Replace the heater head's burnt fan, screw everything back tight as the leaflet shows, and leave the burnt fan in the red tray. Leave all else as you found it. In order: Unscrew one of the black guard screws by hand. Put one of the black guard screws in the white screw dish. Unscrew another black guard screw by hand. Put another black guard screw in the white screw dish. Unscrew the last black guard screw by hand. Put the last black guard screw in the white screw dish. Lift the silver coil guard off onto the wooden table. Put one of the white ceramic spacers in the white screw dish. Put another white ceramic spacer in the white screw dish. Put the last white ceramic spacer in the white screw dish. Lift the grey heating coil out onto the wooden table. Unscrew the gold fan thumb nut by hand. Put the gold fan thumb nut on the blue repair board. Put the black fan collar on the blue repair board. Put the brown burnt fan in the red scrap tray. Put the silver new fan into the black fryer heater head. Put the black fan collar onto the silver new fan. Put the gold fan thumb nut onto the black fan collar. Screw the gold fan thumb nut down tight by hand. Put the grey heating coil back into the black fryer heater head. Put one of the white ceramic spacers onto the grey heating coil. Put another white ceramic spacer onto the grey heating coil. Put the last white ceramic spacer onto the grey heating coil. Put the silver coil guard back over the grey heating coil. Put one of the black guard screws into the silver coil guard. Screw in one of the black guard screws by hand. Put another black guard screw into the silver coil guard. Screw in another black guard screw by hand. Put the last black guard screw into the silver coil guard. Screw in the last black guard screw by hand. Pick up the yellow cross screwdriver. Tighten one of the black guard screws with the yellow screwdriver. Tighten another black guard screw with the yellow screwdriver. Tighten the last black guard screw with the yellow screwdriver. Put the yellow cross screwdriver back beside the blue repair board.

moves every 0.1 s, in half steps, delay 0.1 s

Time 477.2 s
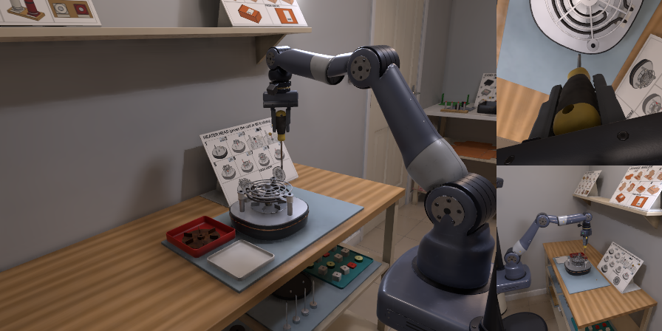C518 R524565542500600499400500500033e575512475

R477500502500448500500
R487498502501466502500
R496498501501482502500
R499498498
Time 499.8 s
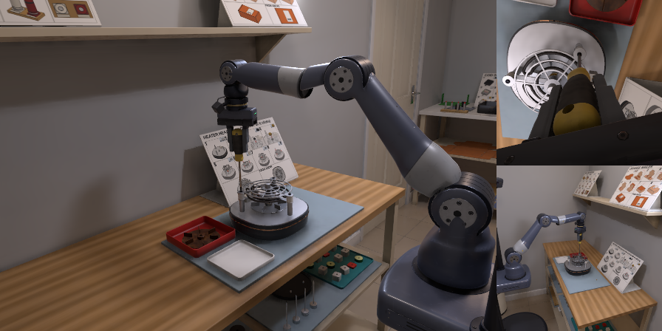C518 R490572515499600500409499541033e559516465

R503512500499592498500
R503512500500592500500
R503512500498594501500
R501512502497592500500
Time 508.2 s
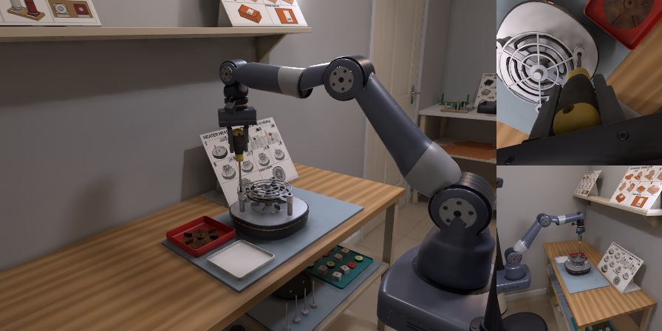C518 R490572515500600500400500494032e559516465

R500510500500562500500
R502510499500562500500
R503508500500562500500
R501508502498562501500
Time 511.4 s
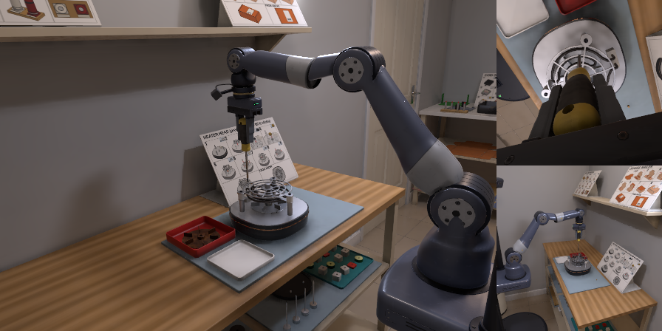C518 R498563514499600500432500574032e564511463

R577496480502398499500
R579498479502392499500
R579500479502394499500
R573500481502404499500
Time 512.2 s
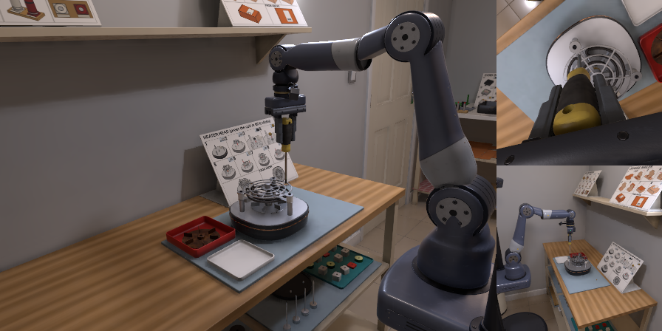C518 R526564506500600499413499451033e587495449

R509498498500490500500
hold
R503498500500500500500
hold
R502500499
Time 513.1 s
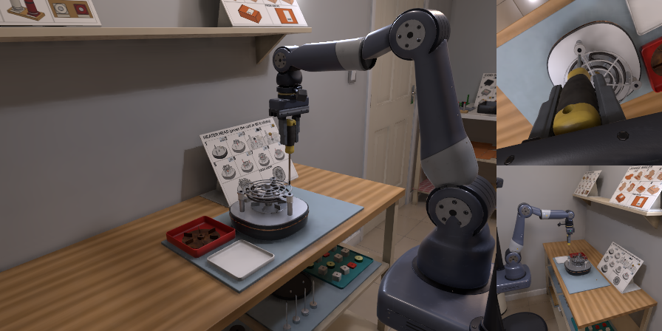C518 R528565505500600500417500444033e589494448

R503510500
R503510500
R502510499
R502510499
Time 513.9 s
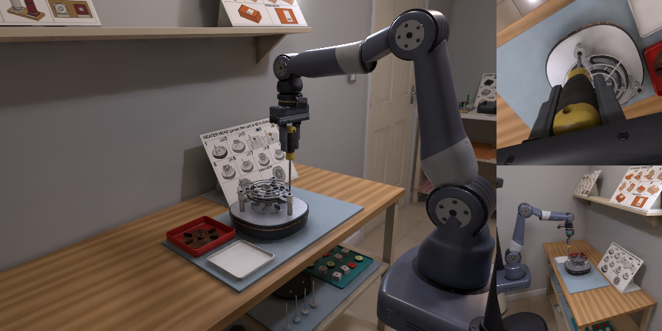C518 R528570505500600500417499445033e589494448

R500510500
R502510499
R502510499
R503510500
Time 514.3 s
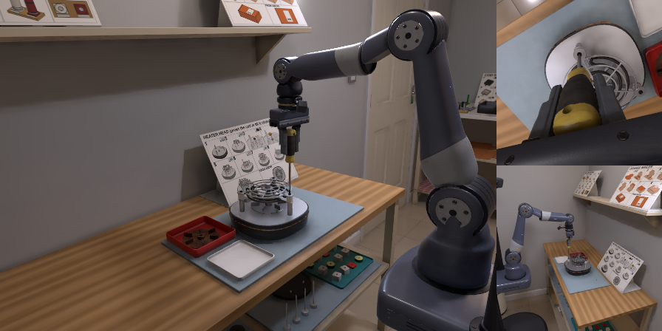C518 R528572505500600500417499445033e589495448

R503498500
hold
hold
R502500499
hold
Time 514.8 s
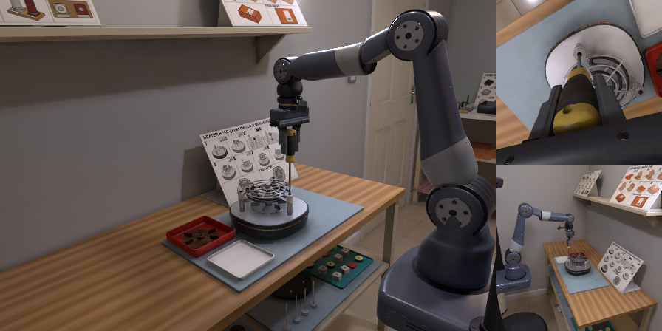C518 R528572505499600500417499445033e589495448

hold
R502504499500514500500
R502510499500532500500
R502512499500552500500
R503512500497568500500
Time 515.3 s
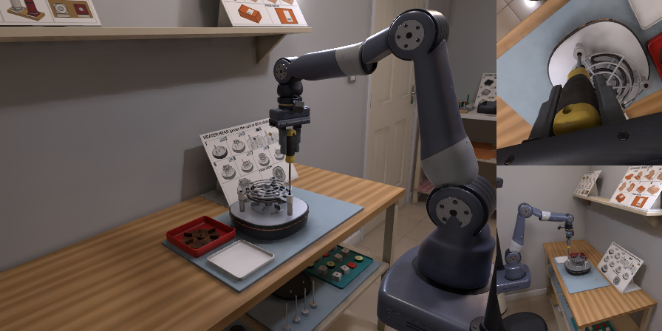C518 R528572505499600500409499459033e589495448

R501512502497580500500
R500512500499590498500
R502512499499592498500
R502512499500592500500
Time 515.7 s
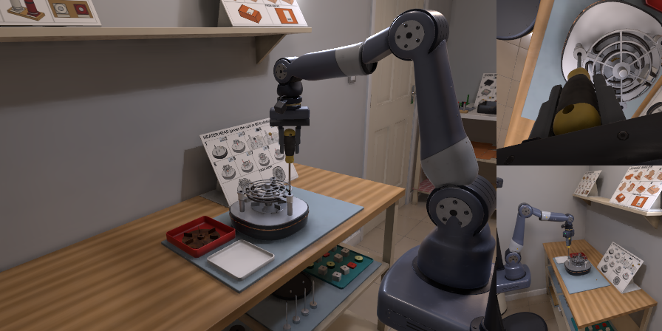C518 R528572505499600500402499520033e589495448

R502512499498592501500
R500512500497594500500
R500512500497594500500
R500512500497592500500
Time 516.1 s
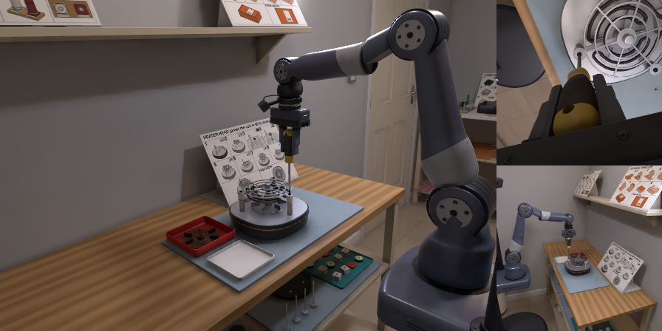C518 R528572505499600501438499578033e589494448

R500510500497592500500
R501510502497592500500
R503510500497592500500
R502510499499594498500
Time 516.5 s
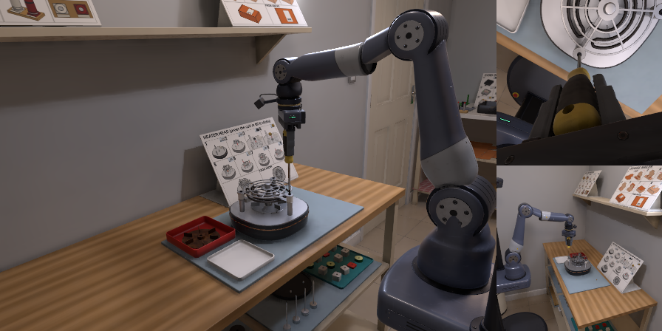C518 R528572505499600501502499600032e589495448

R502510499499594498500
R503510500497590500500
R503510500497578500500
R503510500497566500500
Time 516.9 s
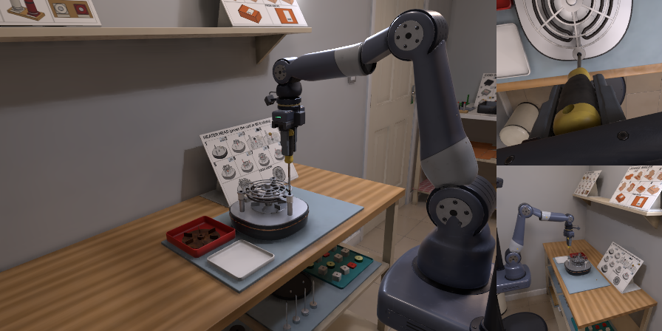C518 R528572505500600501565500576032e588495448

R502510499499562498500
R502510499499562498500
R503510500497560500500
R503510500498560501500
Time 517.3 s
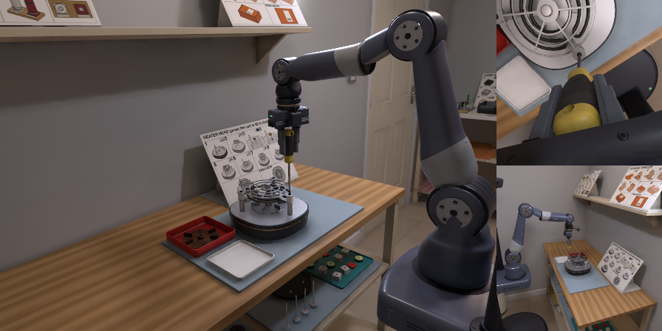C518 R528572505500600501592499539032e588495448

R503510500500560500500
R502510499499560498500
R503508500497560500500
R503508500498562501500
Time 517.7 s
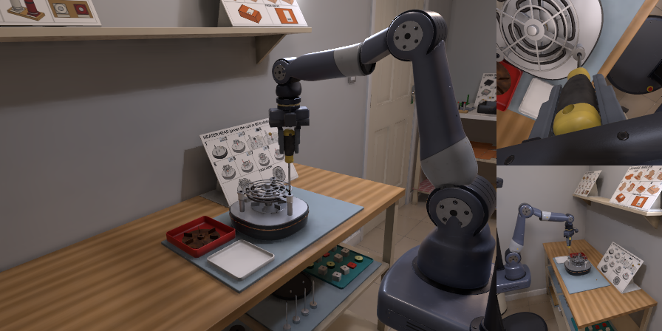C518 R528572505500600501600500495032e588495449

R503508500498562501500
R502508499499560498500
R502508499499560498500
R503510500500560500500
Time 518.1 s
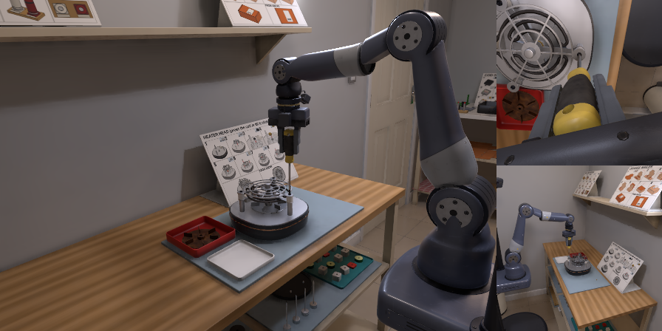C518 R528572505501600500588500453032e588495449

R503508500498546501500
R503508500498530501500
R502508499500524500500
R502508499500522500500
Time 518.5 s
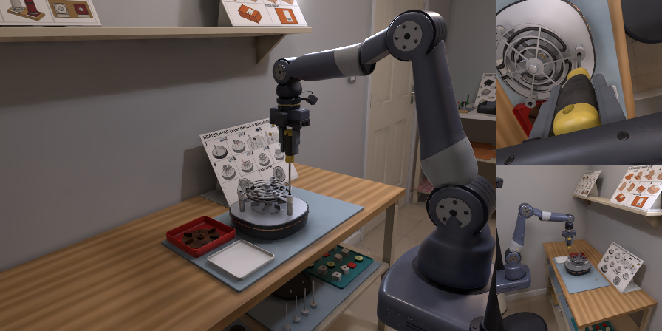C518 R528572505500600500571500429033e588495449

R502508499499522498500
R503508500499522498500
R503508500500522500500
R503508500498522501500
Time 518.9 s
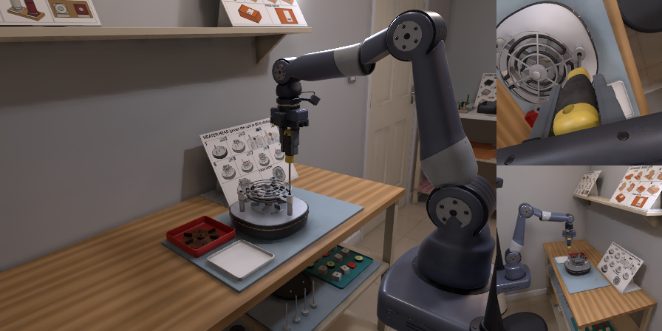C518 R528572505500600500559500419033e588495449

R503508500500522500500
R502508499499524498500
R502508499499524498500
R503508500500524500500
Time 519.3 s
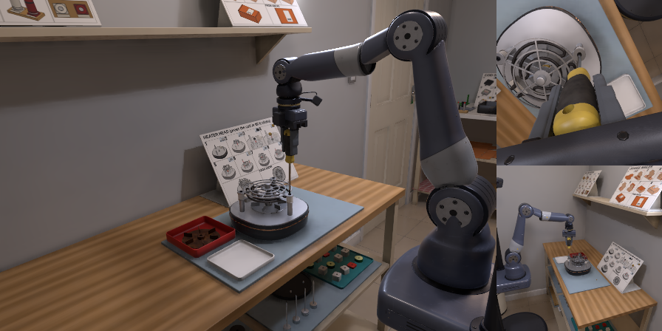C518 R528572505500600500546500411033e588495449

R503508500500538500500
R503508500498554501500
R503508500497562500500
R502508499499562498500
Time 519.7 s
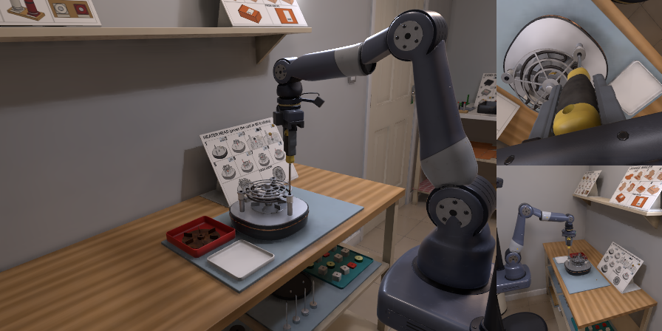C518 R528572505500600500517500401032e588495449

R502508499500562500500
R501498502500490500500
R501498502
hold
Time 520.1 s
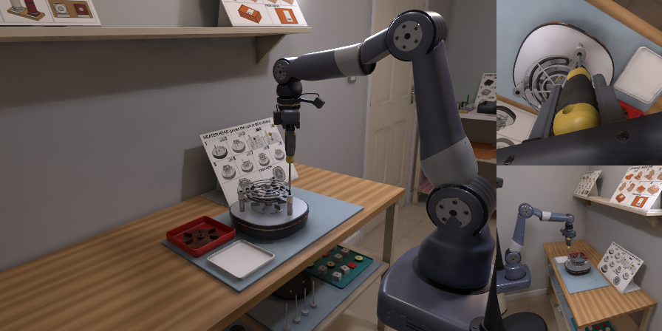C518 R528572505500600499504499400033e588495449

hold
hold
R502492499
R503484500
R504476502500496500500
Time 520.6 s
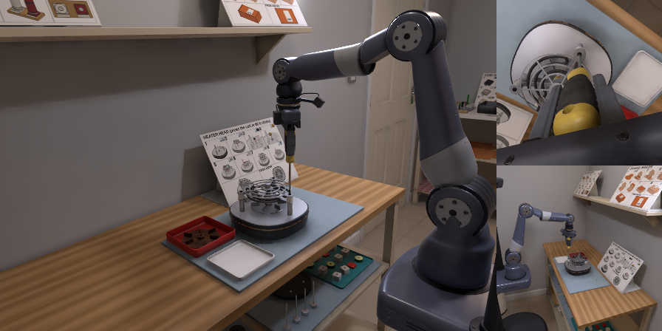C518 R528572505500600499505499400033e588495449

R509468506500488500500
R521466514500472500500
R534468525500454500500
R546478538500434500500
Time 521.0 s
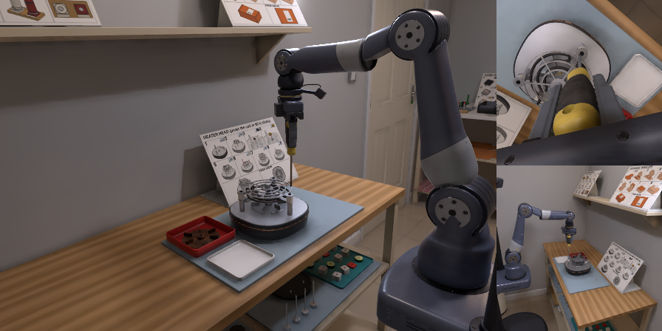C518 R530565507500600500516499401032e590494448

R556486545502416499500
R565492554502402499500
R569496556502396499500
R569498556500396500500
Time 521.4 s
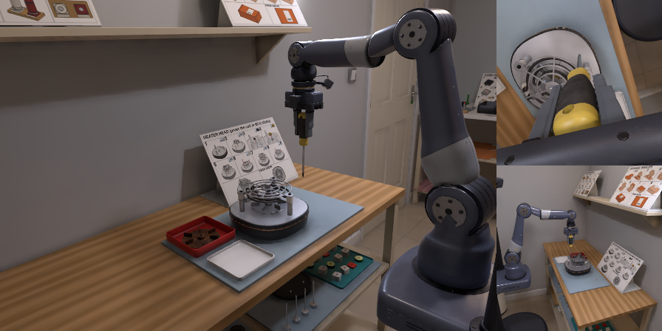C518 R542562517500600500570500428032e593494450

R571496555502394499500
R567500553504400499500
R558504544509412498500
R546512535518430501500
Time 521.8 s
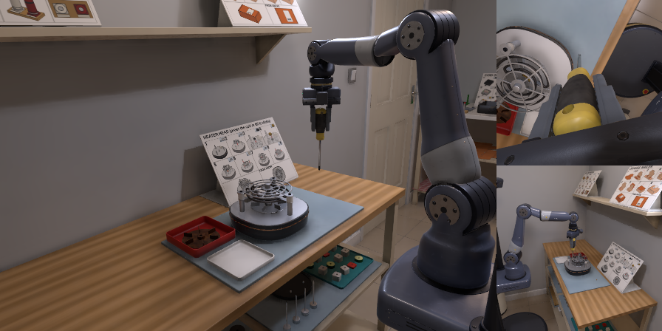C518 R556562529499600500600501498032e597495454

R535520524526448505500
R521532512534470509500
R510542503541486514500
R503552498543496518500
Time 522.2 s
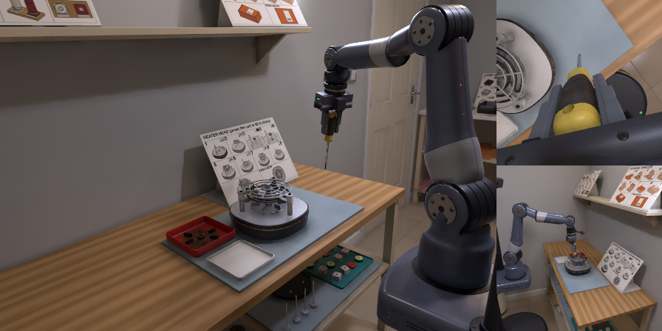C518 R564567535492598517593501537033e602492449

R502556493544500519500
R502562493546500518500
R501564492544500519500
R502570489546500521500
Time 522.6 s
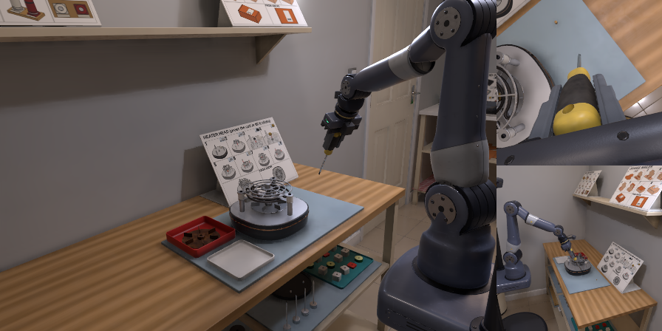C518 R565579535479585548592500540032e607490437

R506572488546500521500
R505568486542500519500
R505568484539500518500
R505568484536500518500
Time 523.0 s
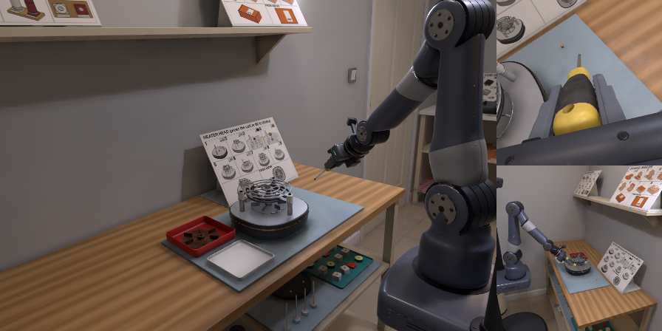C518 R566595532468561573592500540032e604491443

R505566486535500516500
R504566492534500515500
R502568493532500513500
R502568496530500513500
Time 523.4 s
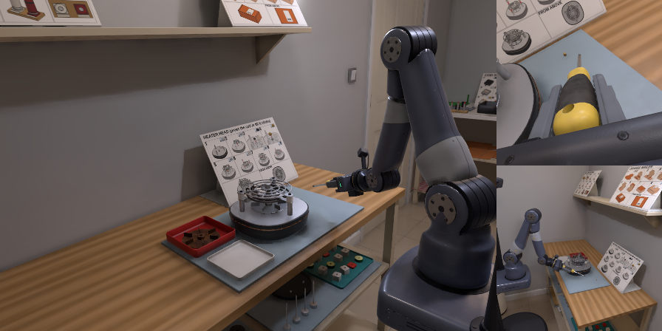C518 R567610529463536586592500540032e591504474

R500568497528500511500
R502568499526500511500
R502558499522500509500
R502544499515500506500
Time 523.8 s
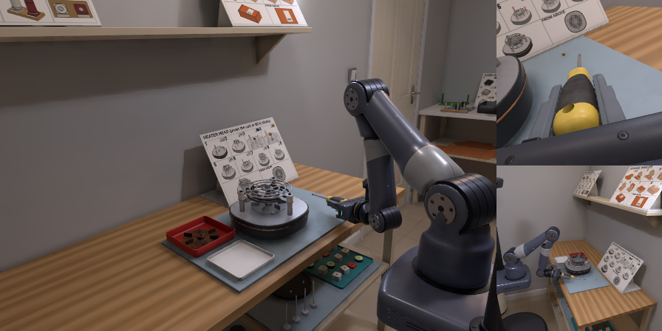C518 R567625529461515591592500540032e579537501

R500528500508500504500
R500514500504500502500
hold
R502500499
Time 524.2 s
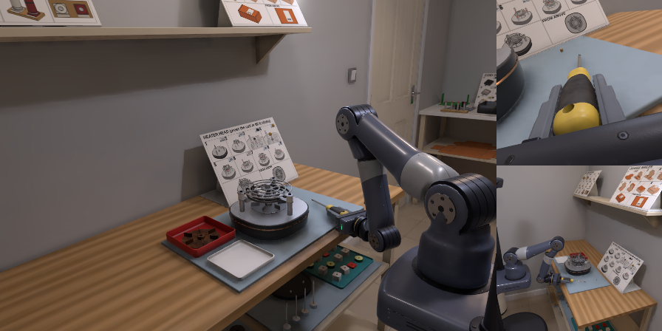C518 R567632529460507592592500540032e577551507

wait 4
R500498500
R497500500
hold
hold
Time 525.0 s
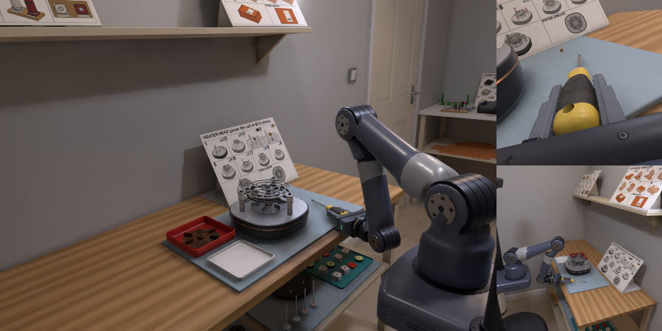C518 R567633529460507592592500540032e576552507

R502498499
R502500499
R502504499
R502506499
R502506499
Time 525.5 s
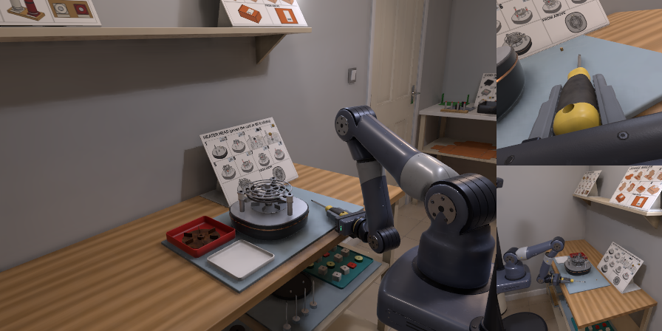C518 R567633529460507592592500540032e576552507

R502506499
R502506499
R502498499
hold
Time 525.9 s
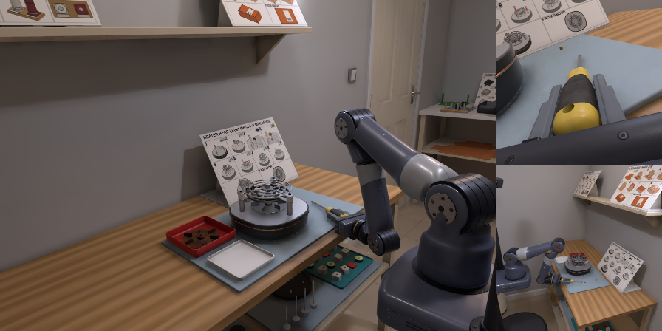C518 R567634529460506592592500540032e576554508

hold
hold
hold
hold
R500500500502500499514
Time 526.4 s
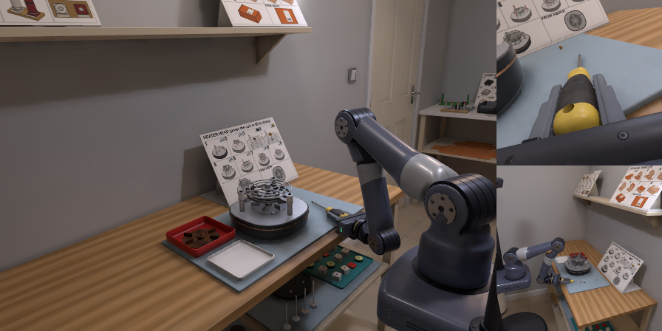C518 R567634529460507592592500540032e576554507

hold
hold
R502498499
hold
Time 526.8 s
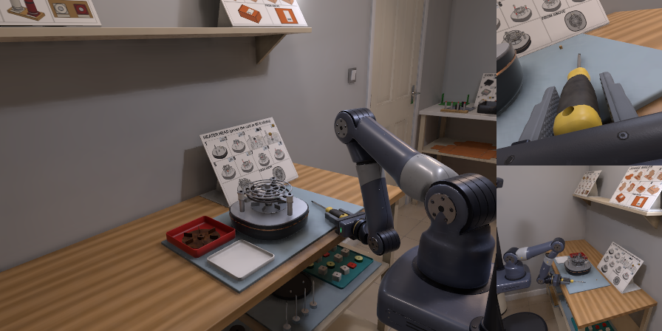C518 R567634529460506592592499540046e576554508

hold
R500500500494500499500
R500500500488500497500
R502498499480500493500
R502500499473502488500
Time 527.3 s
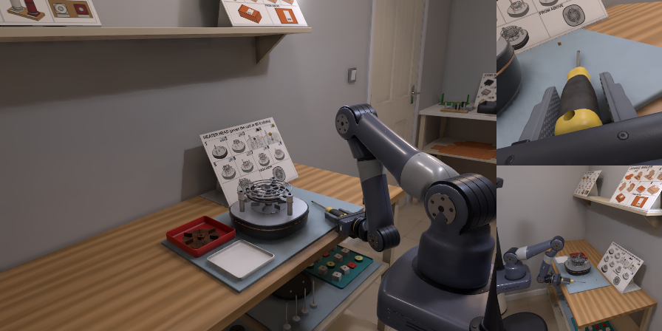C518 R567634529460513591592500540046e576551507

R503500498468502487500
R502500496465500486500
R502500496464500485500
R502500496465500484500
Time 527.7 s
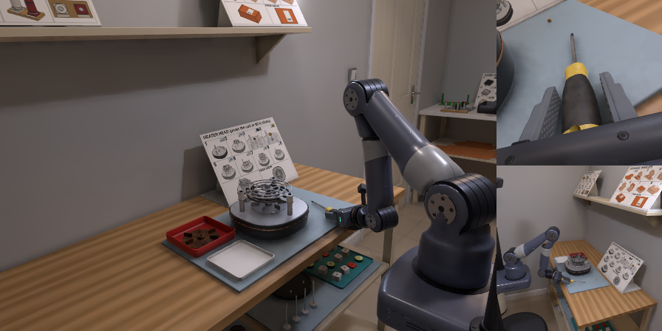C518 R567635528464538585592500539046e580533499

R502500493466500485500
R502502493465500486500
R502502493464500485500
R505502494464500485500
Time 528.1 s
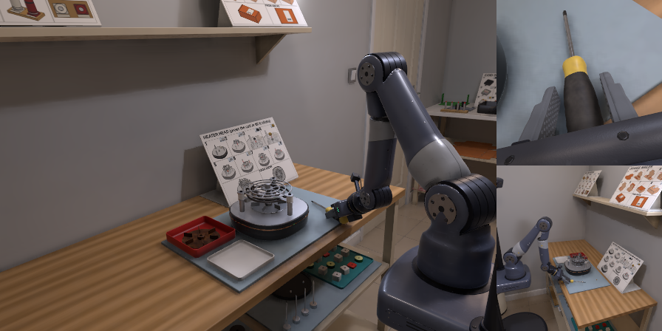C518 R567635527470562572592500539046e585515486

R504502492464500485500
R504502492464500485500
R504502492464500485500
R506504491465500486500
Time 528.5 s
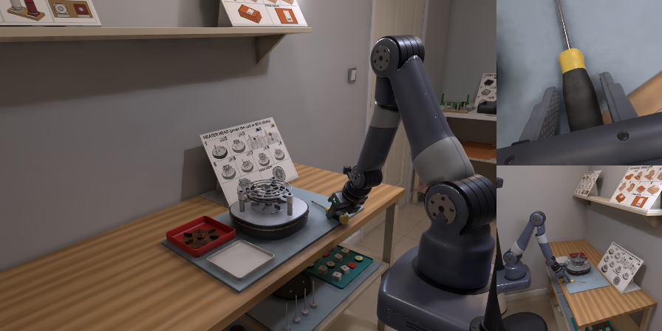C518 R568635526478582552592500539046e590506475

R504502492472498489500
R504502495477500490500
R504502495478500491500
R505502494474500489500
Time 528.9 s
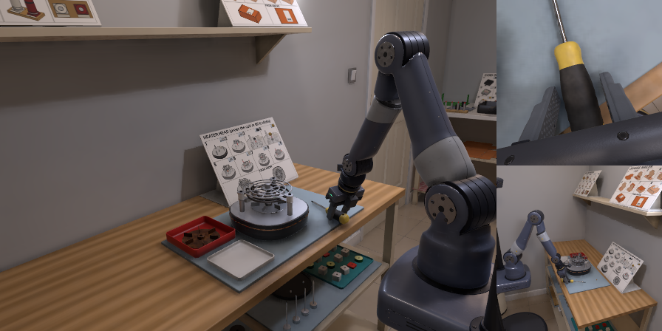C518 R569636524485593534592500540046e591504473

R504502492470500487500
R504502492468500487500
R504504492468500487500
R504504492473500488500
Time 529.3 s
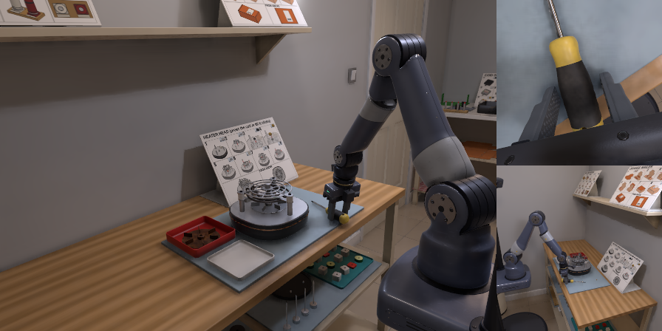C518 R569636523494599512592500540046e590505475

R502500493481500492500
R502500496489500496500
R502500499
hold
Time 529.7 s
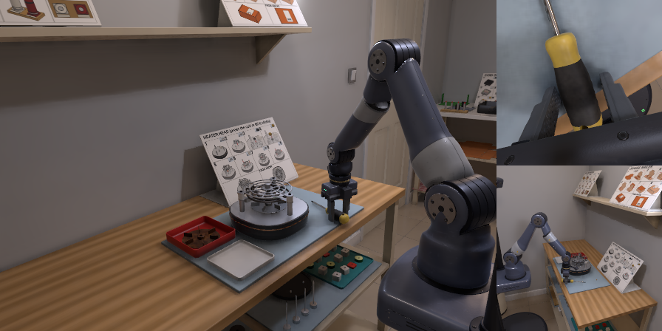C518 R570637522500600500592500540046e589508478

R502498499500500500460
R502498499500500500460
R500498500500500500460
R500500500500500500464
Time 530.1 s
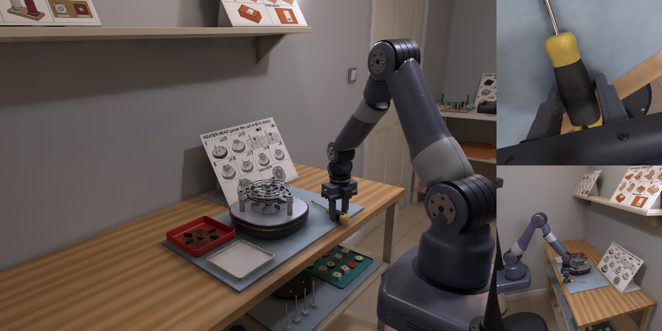C518 R570637522500600500592500540033e589508478

hold
R502500499
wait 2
R502494499
R502488499500502500500
R499482498500506500500
